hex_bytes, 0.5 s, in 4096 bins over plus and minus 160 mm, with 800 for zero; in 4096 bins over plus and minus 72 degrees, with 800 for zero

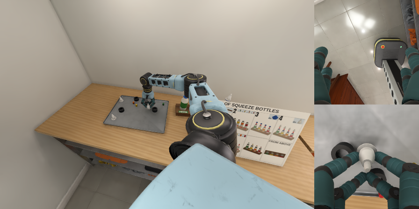R -63 563 576, 0 100 1, -100 0 7, 18, tips 19 -17 131, 19 18 131, -19 5 130, -19 -6 130. L -525 360 -128, 0 100 0, 58 0 81, 112, tips 19 66 131, 19 -66 131, -19 -66 131, -19 66 131. Base. Head -54 44. Camera 624, 0 70 72, 100 0 0

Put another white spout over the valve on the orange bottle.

8D42F04AF800800800F7F8008008008008008008008008008008008007F88067FB800800800000800800800800800800800800800800800800800800800800800
